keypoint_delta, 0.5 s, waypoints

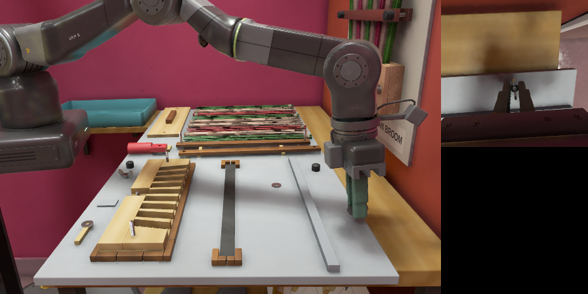R 210 302 523, 9 99 -6, 0 -6 -100, 13. Base. Camera 349, -1 34 94, 100 4 0

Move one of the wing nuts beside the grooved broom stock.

R396482475503499476479501509 B500500500
